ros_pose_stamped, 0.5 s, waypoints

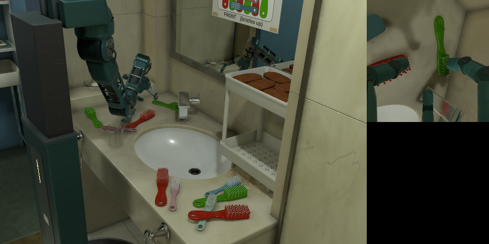R 506 315 117, 62 24 -75, 77 -37 52, 65, tips 0 -41 152, 35 20 152, -35 20 153. Base. Camera -522 -1216 855, 57 70 -43, 78 -63 3
pose: {position: {x: 0.5065, y: 0.3152, z: 0.1170}, orientation: {x: 0.754, y: 0.554, z: 0.341, w: 0.093}}
gripper: {position: 0.0655}
thumb: {thumb_x: 0.0000, thumb_y: -0.0413, thumb_z: 0.1523}
index: {index_x: 0.0355, index_y: 0.0205, index_z: 0.1521}
middle: {middle_x: -0.0353, middle_y: 0.0204, middle_z: 0.1529}
base: {forward: 0.0000, left: 0.0000, turn_left: 0.000}

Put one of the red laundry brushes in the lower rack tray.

pose: {position: {x: 0.4279, y: 0.3101, z: 0.1195}, orientation: {x: 0.861, y: 0.397, z: 0.316, w: 0.031}}
gripper: {position: 0.0651}
thumb: {thumb_x: 0.0000, thumb_y: -0.0409, thumb_z: 0.1518}
index: {index_x: 0.0360, index_y: 0.0202, index_z: 0.1522}
middle: {middle_x: -0.0352, middle_y: 0.0203, middle_z: 0.1530}
base: {forward: -0.0001, left: 0.0000, turn_left: 0.000}
